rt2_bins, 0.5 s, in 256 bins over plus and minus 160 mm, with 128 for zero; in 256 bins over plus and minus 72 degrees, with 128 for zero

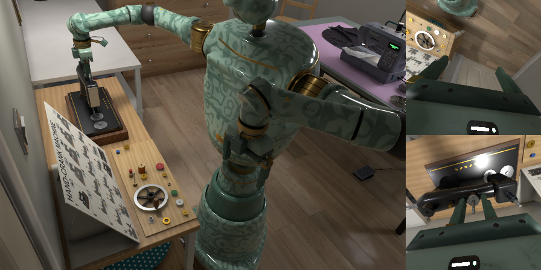R 373 -625 255, 2 0 -100, 22 98 1, 35. L 338 258 381, 0 0 -100, 0 100 0, 110. Base. Camera 802 599 940, -53 -57 -63, -77 64 7

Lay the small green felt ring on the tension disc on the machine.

0 127 132 168 128 128 128 162 128 128 128 128 128 128 0 128 128 128
